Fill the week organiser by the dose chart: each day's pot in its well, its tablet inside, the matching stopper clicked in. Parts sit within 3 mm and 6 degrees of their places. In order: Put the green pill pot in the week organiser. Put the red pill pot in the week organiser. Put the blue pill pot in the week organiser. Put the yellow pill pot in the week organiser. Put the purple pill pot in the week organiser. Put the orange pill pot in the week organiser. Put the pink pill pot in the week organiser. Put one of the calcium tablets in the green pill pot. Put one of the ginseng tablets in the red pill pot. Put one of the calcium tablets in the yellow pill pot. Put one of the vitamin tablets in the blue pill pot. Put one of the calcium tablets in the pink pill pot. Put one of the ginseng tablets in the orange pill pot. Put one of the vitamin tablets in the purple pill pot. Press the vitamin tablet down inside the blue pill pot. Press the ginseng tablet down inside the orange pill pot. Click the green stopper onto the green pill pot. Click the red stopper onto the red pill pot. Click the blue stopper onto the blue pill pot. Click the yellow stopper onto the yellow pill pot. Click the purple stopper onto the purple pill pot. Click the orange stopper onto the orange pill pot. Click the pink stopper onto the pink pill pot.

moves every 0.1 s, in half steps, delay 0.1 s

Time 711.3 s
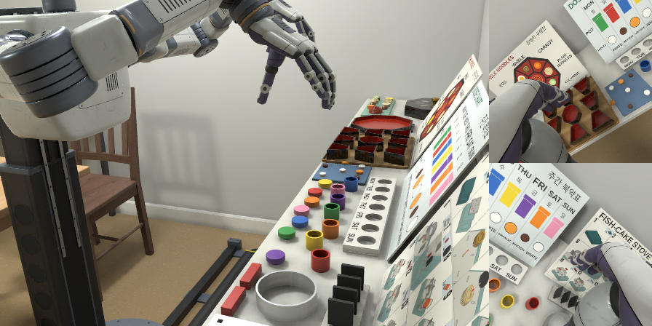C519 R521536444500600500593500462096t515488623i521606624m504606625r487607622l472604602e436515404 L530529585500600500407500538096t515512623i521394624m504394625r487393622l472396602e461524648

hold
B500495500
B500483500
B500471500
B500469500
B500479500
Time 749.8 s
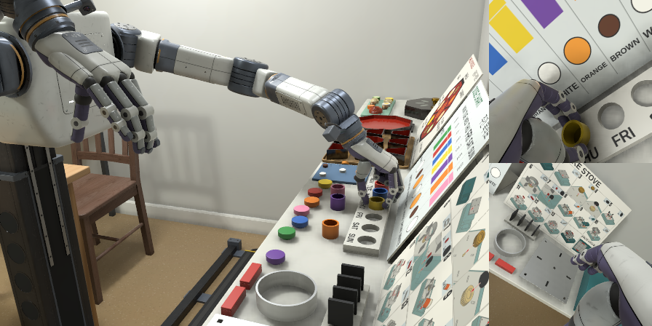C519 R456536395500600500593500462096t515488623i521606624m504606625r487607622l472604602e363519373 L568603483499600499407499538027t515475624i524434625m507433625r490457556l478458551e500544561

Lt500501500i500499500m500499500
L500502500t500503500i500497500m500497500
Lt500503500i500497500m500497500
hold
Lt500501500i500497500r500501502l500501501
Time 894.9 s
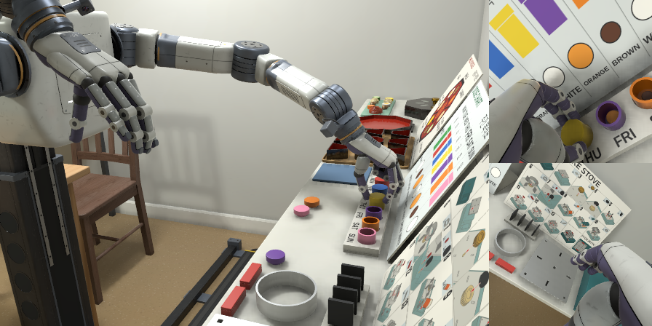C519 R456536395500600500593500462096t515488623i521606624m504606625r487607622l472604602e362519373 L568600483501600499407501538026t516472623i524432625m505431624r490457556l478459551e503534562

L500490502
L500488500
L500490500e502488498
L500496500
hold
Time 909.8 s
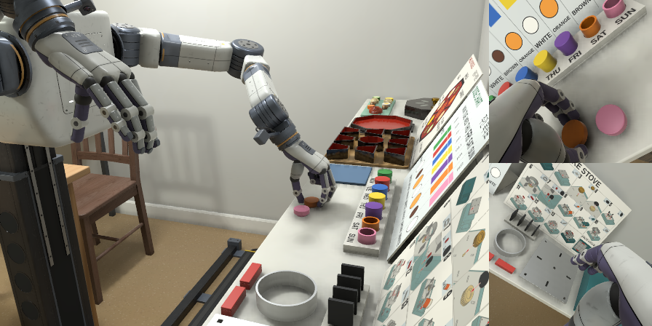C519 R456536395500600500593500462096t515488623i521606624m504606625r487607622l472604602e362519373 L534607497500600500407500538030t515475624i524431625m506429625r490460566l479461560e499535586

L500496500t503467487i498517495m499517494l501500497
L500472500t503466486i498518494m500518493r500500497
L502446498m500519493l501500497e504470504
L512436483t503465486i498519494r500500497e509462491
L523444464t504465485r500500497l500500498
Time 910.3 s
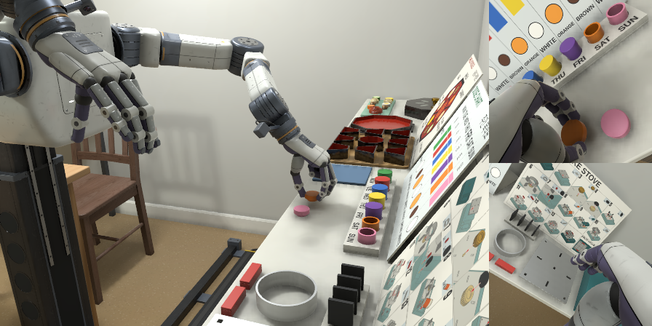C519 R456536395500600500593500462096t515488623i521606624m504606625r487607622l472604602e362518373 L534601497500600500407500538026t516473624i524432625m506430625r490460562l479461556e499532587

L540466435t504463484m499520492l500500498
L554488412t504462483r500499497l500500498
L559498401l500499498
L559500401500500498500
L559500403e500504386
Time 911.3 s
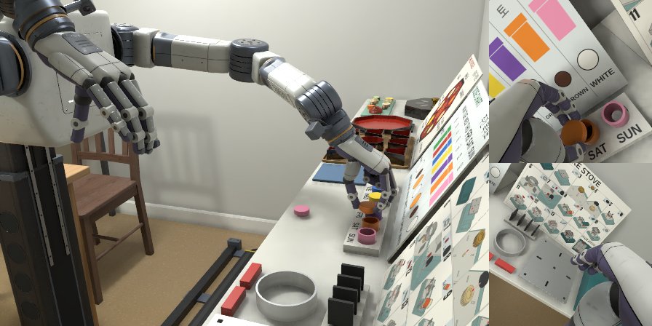C519 R456536395500600500593500462096t515488623i521606624m504606625r487607622l472604602e362518373 L558595459500600500407499538026t515473624i525433625m506430625r490458557l478459551e501532543

hold
hold
L500512500
L500522498
L500522498
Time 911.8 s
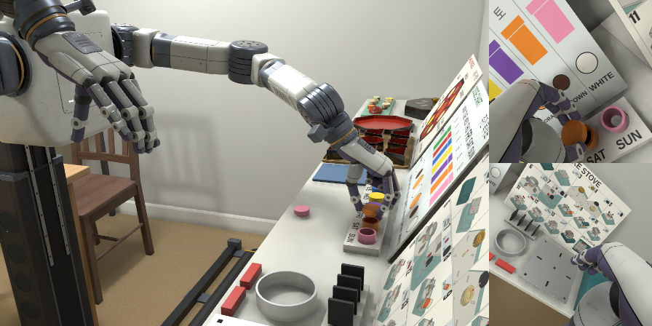C519 R456536395500600500593500462096t515488623i521606624m504606625r487607622l472604602e362518373 L558596459500600500407500538026t515473624i525433625m506430625r490458556l478458551e501532543

L502516500
L502514500
L500516500
L500522500
L500530502i496519494r500499500
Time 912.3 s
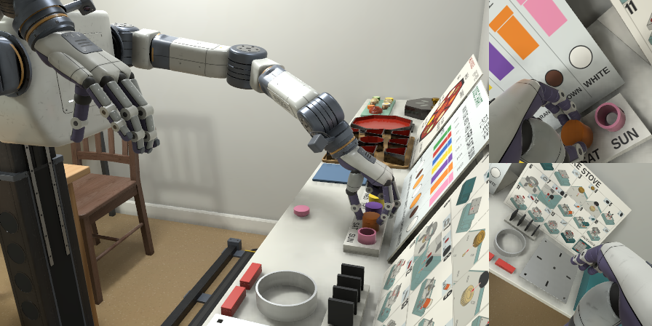C519 R456536395500600500593500462096t515488623i521606624m504606625r487607622l472604602e362518373 L558600458501600500407500538026t515473624i525433625m506430625r490458556l478458551e500535541

L500536502500500502500
L500540502
L500540502
L500538502
L500524502
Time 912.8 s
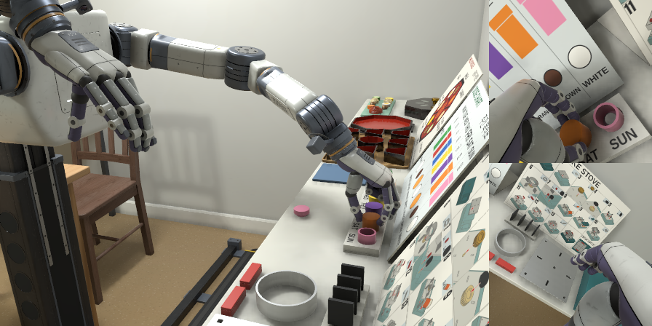C519 R455536396500600500593500462096t515488623i521606624m504606625r487607622l472604602e362518373 L558601458501600498407502538026t515473624i523433625m506431624r490457556l478458551e500536541

L500510502
L500502502
L500494502
L500490502
L500488502e504486498
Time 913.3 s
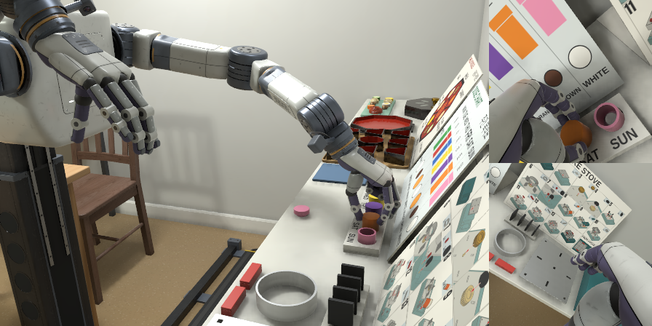C519 R456536395500600500593500462096t515488623i521606624m504606625r487607622l472604602e362519373 L558600458500600500407500538026t516473624i523432625m506430625r490457556l478458551e500535542

L500492502
L500496500
hold
hold
L500506500
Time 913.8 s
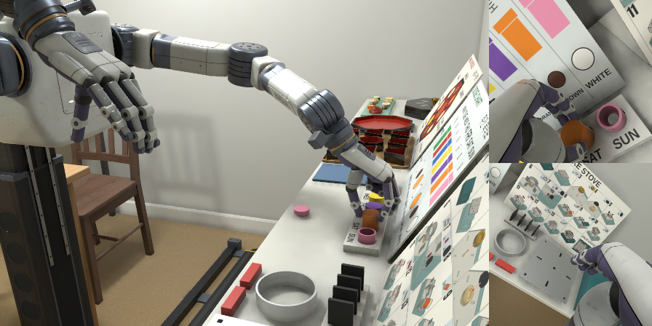C519 R456536395500600500593500462096t515488623i521606624m504606625r487607622l472604602e362519373 L558598458500600500407500538026t516473624i523432625m506430625r490457556l478458551e500533542

L500512500
L500512500
L500506500t502470489i499515496m500515495
L500504500t500489498i500505499m500505499
Lt500501500i500499500m500499500
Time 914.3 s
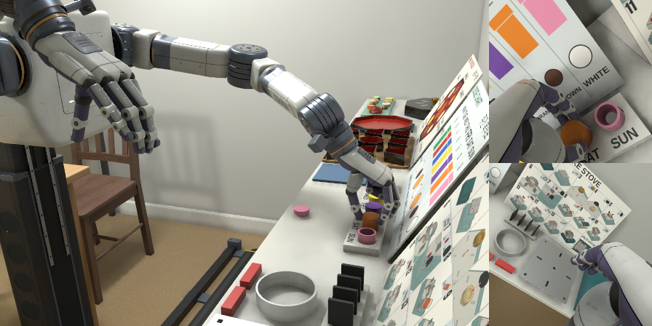C519 R456536395500600500593500462096t515488623i521606624m504606625r487607622l472604602e362519373 L558600458500600500407500538026t516473624i523432625m506430625r490457556l478458551e500534542

Lt500503500i499497500m500497500
Lt500503500i499496500m500496500
L500502500
L500496500t500508500i500494500m500494500r500501501l500501501
L498478502t500507500i501496500m500498500r500502504
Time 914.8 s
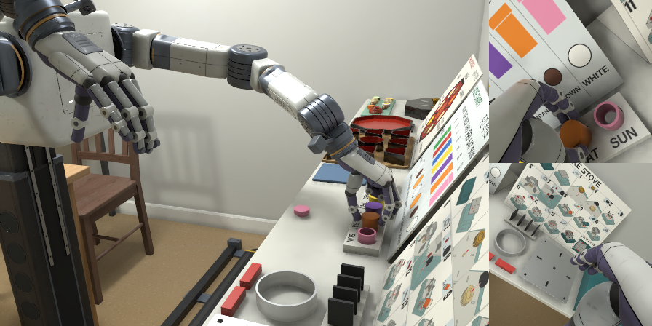C519 R456536395500600500593500462096t515488623i521606624m504606625r487607622l472604602e362519373 L558600458500600500407500538034t516477624i523429625m506426625r490457556l478458551e500535542

L493464507t500505500r500501503l501502505
L474468524i501499500r500501507l501501503
L454482542r500501505l501501506
L437494557r500500504e511488583
L428498566r500500502l500501504e509486583
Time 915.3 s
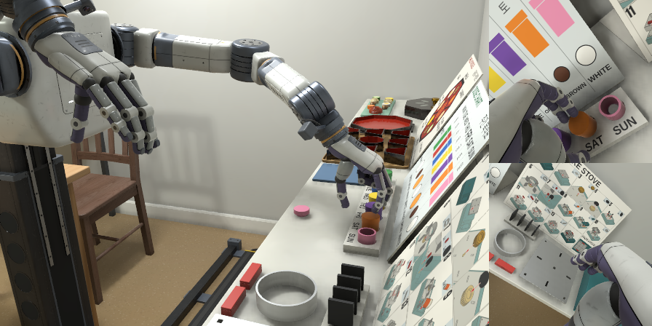C519 R456536395500600500593500462096t515488623i521606624m504606625r487607622l472604602e362519373 L553594463500600500407500538044t515483624i524424625m506424625r490459563l479460555e502531550

L422500570r500500502l500500502
L422502570m500499500
L426510564
L435520557502500502500
L457534538e493510534
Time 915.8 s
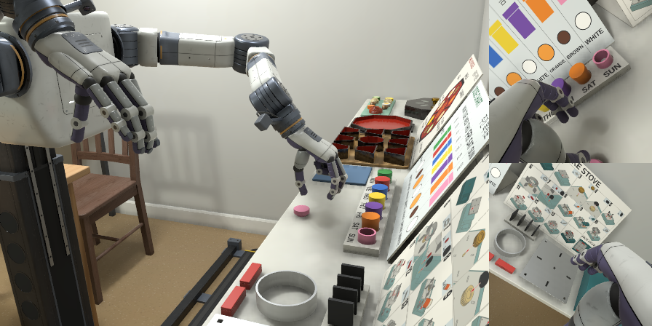C519 R456536395500600500593500462096t515488623i521606624m504606625r487607622l472604602e363519373 L533594480501600499407501538044t515483624i524424625m506424625r490460566l478461559e502530572

L476544520
L491532507
L498514502
hold
hold
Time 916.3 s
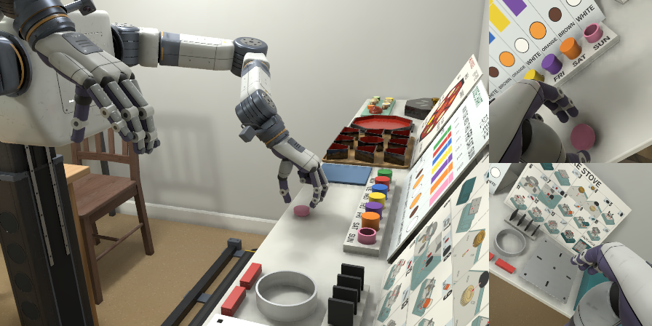C519 R456536395500600500593500462096t515488623i521606624m504606625r487607622l472604602e362518373 L527602486500600500407500538045t515483624i524424625m506423625r490460566l478461559e501533577

L500516500
L500532500t500496500i500503500m500503500
L500530502t500489498i500505499m500504499r500500499
L500516502t500497500i500502500m500503500r500500501
L500506500t500487498i499507499m500506499r500500499l501500499
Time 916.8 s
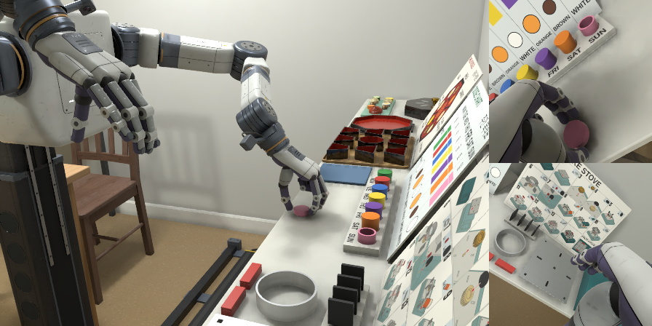C519 R456536395500600500593500462096t515488623i521606624m504606625r487607622l472604602e362518373 L527607486500600500407500538035t515477624i524428625m506426625r490459565l478461559e501536576

Lt499504501i500499501m500500501r500500501l501500500
hold
Lt500497500i500502500m500502500
Lt502478494i499511497m500511497r500500498l500500498
Lt504463486i498519494m500518493r500500497
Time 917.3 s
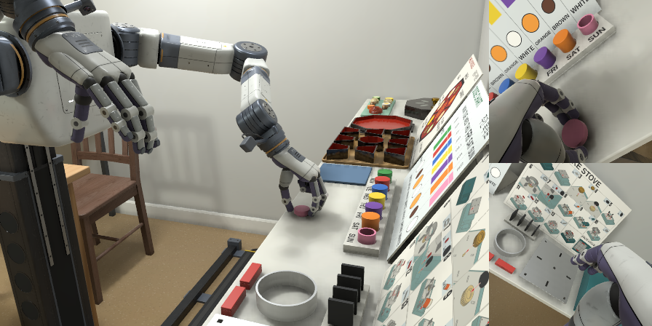C519 R456536395500600500593500462096t515488623i521606624m504606625r487607622l472604602e362518373 L527607486500600500407500538032t515476624i524429625m506428625r490460566l479461559e501536576

Lt500496499i500503499m500502499r500501500l500501500
Lt501482495i499510498m500509497r500500499l500500499
Lt503468487i498517495m499516494r500500497l500499498
L500496500t505462483i497520494m499519492r500500497l501500497
L500476500t505462483i497520494m500520492r500500497l501499498
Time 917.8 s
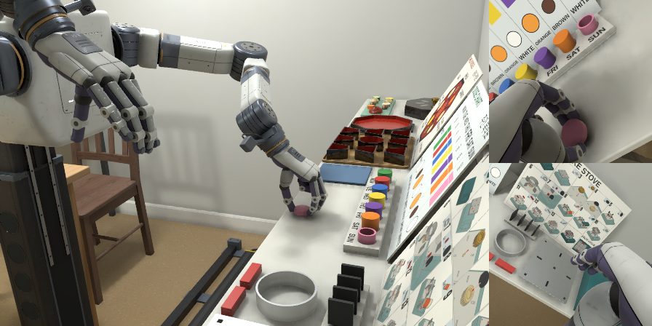C519 R456536395500600500593500462096t515488623i521606624m504606625r487607622l472604602e362518373 L527607486500600500407500538027t515473623i524431625m505430625r490460563l479460557e501536576

L500454500r500500497l500499498
L507440491i498521493l500500498e506466499
L514442477r500499497l500500498e510462481
L530460454
L546484434t505462483r500499498l500499498
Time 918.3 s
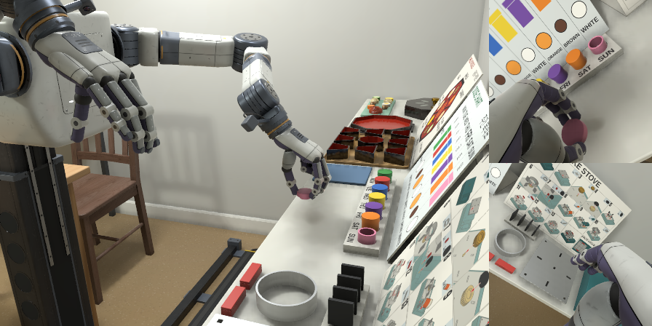C519 R456536395500600500593500462096t515488623i521606624m504606625r487607622l472604602e363519373 L530594481500600500407500538026t515472624i525432625m507430625r490459558l479460553e503529573

L553496420
L555500416
L555500416r500499499l500499499
L556500414e488504405
L555500418e482504402
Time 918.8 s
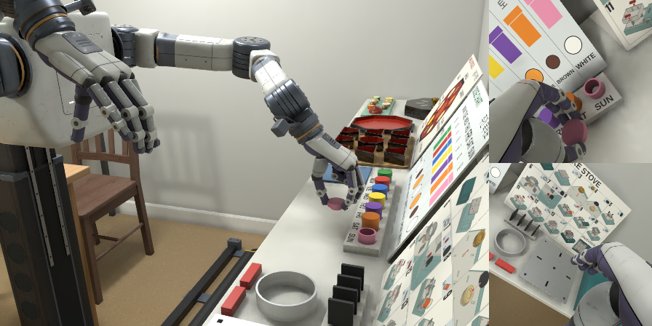C519 R456536395500600500593500462096t515488623i521606624m504606625r487607622l472604602e363519373 L543593462499600500407499538026t515472624i525432625m507430625r490459557l478459551e503531554

L550502426t506462482r499499499e478502402
L537508445e478508424
L525510464
L513510485
L504504496
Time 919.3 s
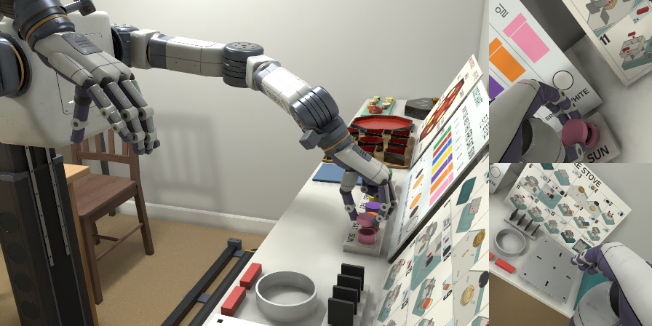C519 R456536395500600500593500462096t515488623i521606624m504606625r487607622l472604602e363519373 L553595447499600500407499538026t515472624i525432625m507430625r490458556l478458551e498532533

hold
hold
L500512500
L498522500
L498522500
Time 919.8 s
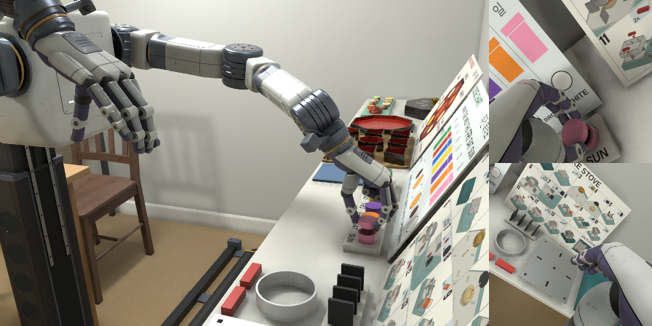C519 R456536395500600500593500462096t515488623i521606624m504606625r487607622l472604602e363519373 L554597447500600500407500538026t515472624i525432625m507430625r490458556l478458551e497533532

L500516500t507462483
L500514500
L500516500
L500522500
L500530500
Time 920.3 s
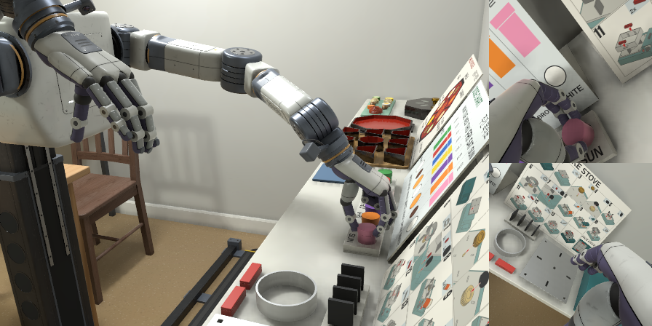C519 R456536395500600500593500462096t515488623i521606624m504606625r487607622l472604602e363519373 L554600447500600500407500538026t516473624i525432625m507431624r490458556l478458551e497535531

L500536500500500502500
L500542500t503462483
hold
hold
L498524500
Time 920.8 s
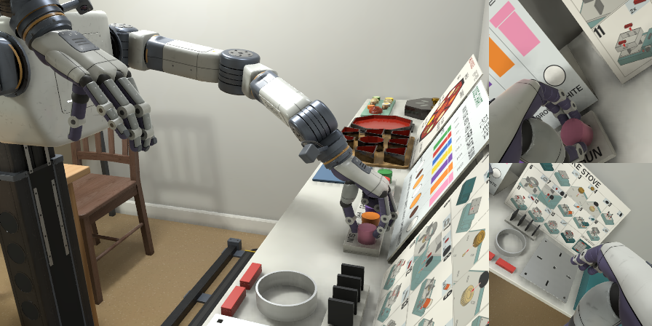C519 R455536396500600500593500462096t515488623i521606624m504606625r487607622l472604602e362519373 L554601447501600498407502538026t516473624i525433625m507431624r490458556l478458551e496537531

L498510502
L500502500
L498494502
L498490502
L500488500
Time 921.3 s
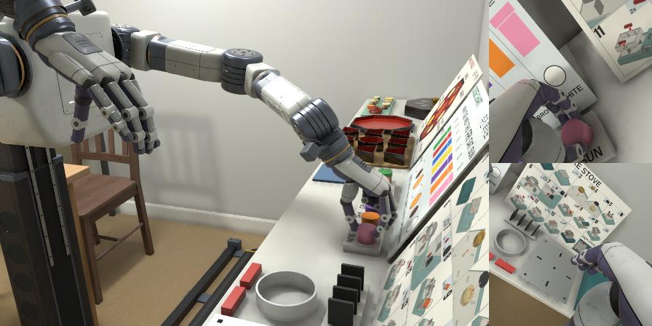C519 R456536395500600500593500462096t515488623i521606624m504606625r487607622l472604602e363519373 L553600447500600499407500538026t515473624i525433625m507431624r490458556l478458551e497536531

L500492500
L500496500
hold
hold
L500506500
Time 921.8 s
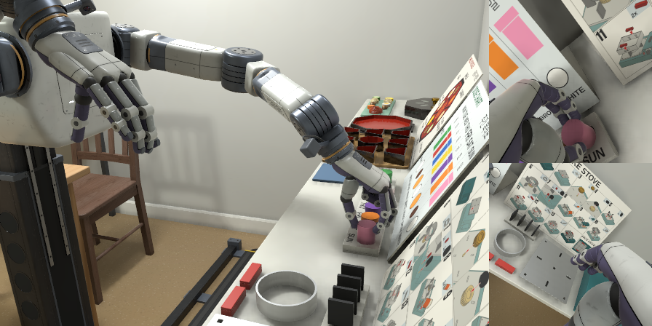C519 R456536395500600500593500462096t515488623i521606624m504606625r487607622l472604602e363519373 L554598447500600499407500538026t515473624i525433625m507431624r490458556l478458551e497535532

L500510500
L500512500
L500508500t504470489i497514496m499515495
Lt501489498i499505499m500505499
Lt500501500i500499500m500499500
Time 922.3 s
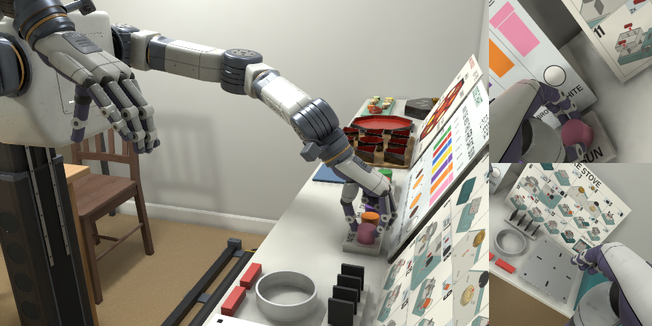C519 R456536395500600500593500462096t515488623i521606624m504606625r487607622l472604602e363519373 L553600447500600499407500538027t515473624i525432625m507430625r490458556l478458551e497536531

Lt500503500i500497500m500497500
Lt500503499i500496500m500496500
hold
L500496500t500509500i500493500m500493500r500501502l500501501
L496476502t500519500i500482500m500482500r500501504l501502503e508480505
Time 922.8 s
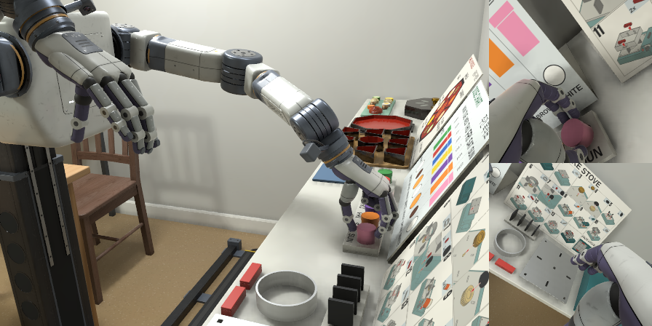C519 R456536395500600500593500462096t515488623i521606624m504606625r487607622l472604602e363519373 L553600447500600499407500538035t515477623i525428625m507426625r490458556l478458551e497536531

L488456505i499484500m500485500l501502506
L463448515t500512500m500491500r500501506l500500504
L436452525l500501502
L421452533r500501505l500500502
L413454537r500500502e517464558
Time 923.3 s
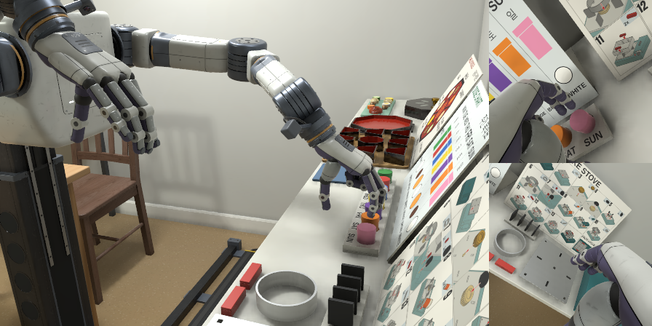C519 R456536395500600500593500462096t515488623i521606624m504606625r487607622l472604602e363519373 L542588452500600499407501538070t515496624i524411625m507411625r490460564l478460557e501529543

Re498496500 L413454535502500500500r500500502e512466549
L419458531l501500502e507476535
L440468523e504484522
L460482517e503490516
L483492507l500501501e501490508
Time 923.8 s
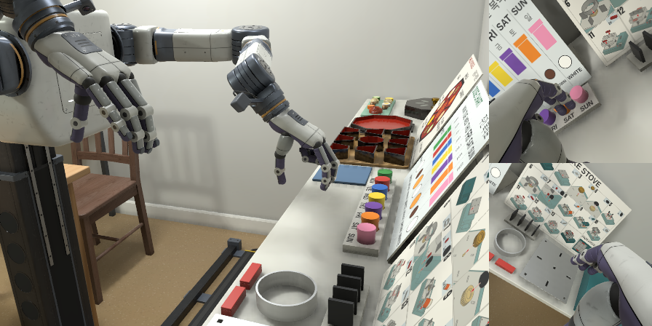C519 R456536395500600500593500462096t515488623i521606624m504606625r487607622l472604602e362518373 L525579459501600500407501538070t515496624i524411625m507411625r490460566l479460559e503523551

L496498502e500498500
hold
hold
hold
hold
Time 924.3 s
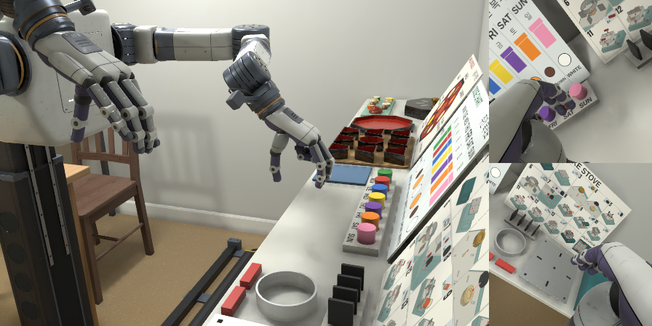C519 R456536395500600500593500462096t515488623i521606624m504606625r487607622l472604602e362518373 L523579459500600500407500538070t515496624i524411625m507411625r490460566l478461560e503522552

hold
hold
hold
hold
hold
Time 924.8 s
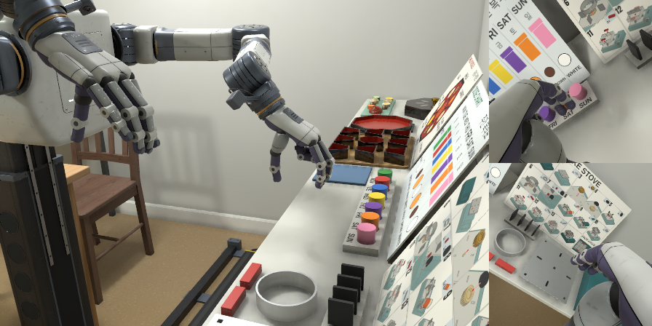C519 R456536395500600500593500462096t515488623i521606624m504606625r487607622l472604602e362518373 L523579459500600500407500538070t515496624i524411625m507411625r490460566l478461560e503522552

hold
hold
hold
hold
hold
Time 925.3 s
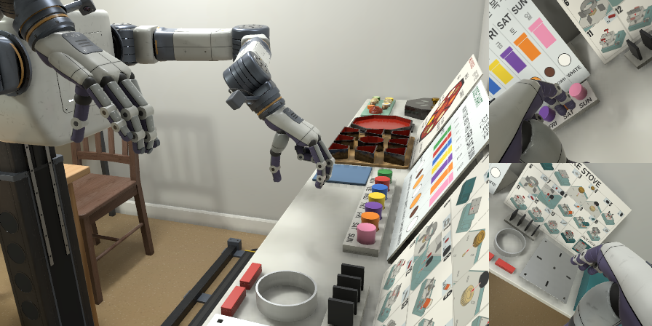C519 R456536395500600500593500462096t515488623i521606624m504606625r487607622l472604602e362518373 L523579459500600500407500538070t515496624i524411625m507411625r490460566l478461560e503522552

done
